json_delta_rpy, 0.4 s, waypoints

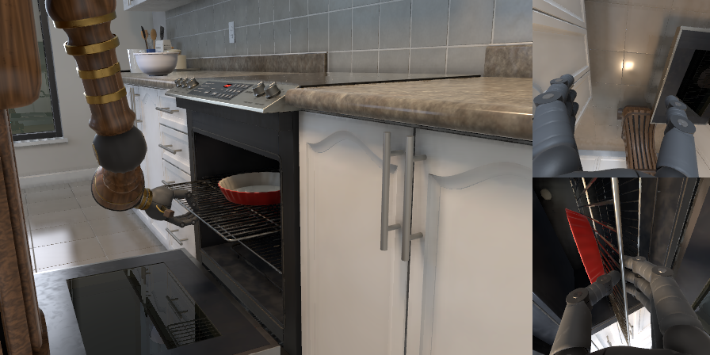R 459 -546 559, 13 -90 -42, 0 42 -91, 1, tips 0 -10 144, 23 7 146, 0 8 146, -23 10 146. L 699 237 788, 0 0 -100, 0 -100 0, 126, tips 0 76 145, 23 -74 147, 0 -74 147, -23 -74 147. Camera -820 -133 975, 87 -44 -24, -46 -89 -3

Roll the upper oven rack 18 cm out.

{"right": {"position": {"x": 1.1, "y": 15.1, "z": -0.5}, "rotation": {"roll": 0.8, "pitch": 0.0, "yaw": 0.2}, "grip": 0.00, "thumb": {"thumb_x": 0.0, "thumb_y": 20.6, "thumb_z": -11.3}, "index": {"index_x": 0.0, "index_y": -13.1, "index_z": -6.5}, "middle": {"middle_x": 0.0, "middle_y": -12.0, "middle_z": -5.4}, "ring": {"ring_x": 0.0, "ring_y": -10.4, "ring_z": -4.3}}, "left": {"position": {"x": 0.1, "y": 0.1, "z": 0.5}}}
